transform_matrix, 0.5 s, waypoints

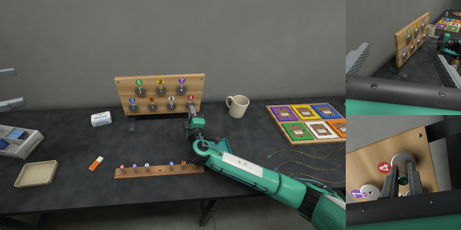R 635 -102 128, 100 3 0, 0 15 -99, 15. L 492 394 375, 58 -80 -17, -81 -55 -19, 110. Camera 135 -1 630, 69 -3 -73, -4 -100 0
right matrix: 0.029 -0.005 1.000 0.635 -0.988 0.152 0.030 -0.102 -0.153 -0.988 0.000 0.128; gripper: 0.015
left matrix: -0.063 -0.814 0.577 0.492 -0.246 -0.548 -0.800 0.394 0.967 -0.192 -0.166 0.375; gripper: 0.110

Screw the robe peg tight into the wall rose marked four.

right matrix: 0.017 0.024 1.000 0.634 -0.575 -0.818 0.030 -0.102 0.818 -0.575 0.000 0.127; gripper: 0.026
left matrix: -0.064 -0.814 0.577 0.492 -0.247 -0.548 -0.800 0.394 0.967 -0.194 -0.166 0.375
